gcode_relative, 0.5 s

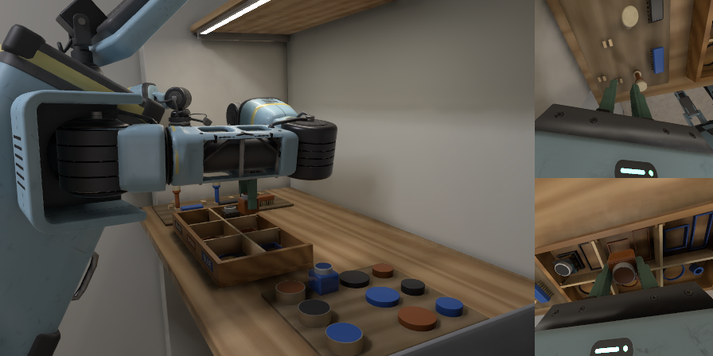R 474 -28 104, -1 0 -100, -22 -97 0, 41. L 491 354 154, 0 0 -100, -64 -77 0, 24. Base. Camera -85 -843 358, 59 78 -19, 79 -61 -4

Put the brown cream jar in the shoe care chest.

T1 G91 G1 X1.2 Y7.6 Z-15.6 A0.0 B0.0 C0.0 S30.1
